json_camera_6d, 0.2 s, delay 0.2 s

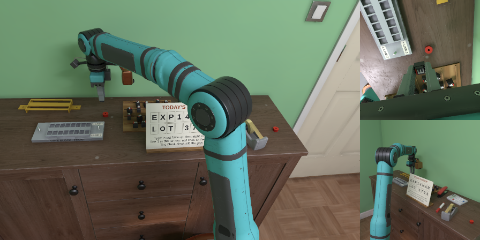R -315 -98 1029, -6 77 63, -14 -63 76, 21. Camera 745, 9 -76 -64
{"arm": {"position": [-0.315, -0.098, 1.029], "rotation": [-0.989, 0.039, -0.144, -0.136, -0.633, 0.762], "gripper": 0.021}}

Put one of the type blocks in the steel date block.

{"arm": {"position": [-0.368, -0.033, 1.001], "rotation": [-0.989, 0.046, -0.138, -0.137, -0.618, 0.774], "gripper": 0.000}}
